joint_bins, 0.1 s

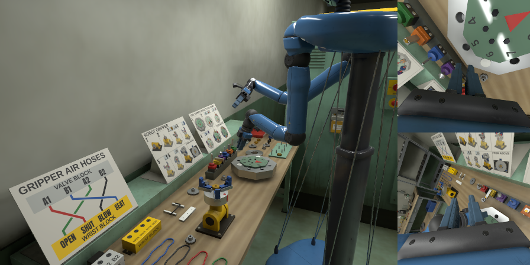R joints -26 41 71 59 -94 156, 535 219 1215, -27 82 -50, 80 -10 -59, 22. L joints 2 -10 114 -7 -87 76, 440 253 965, 30 14 -94, -94 23 -26, 13. Torso joints 832. Base. Camera -807 1231 1542, 84 -46 -29, -49 -87 -3

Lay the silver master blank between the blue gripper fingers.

128 129 127 128 128 128 61 129 128 128 128 128 128 34 128 138 113 128
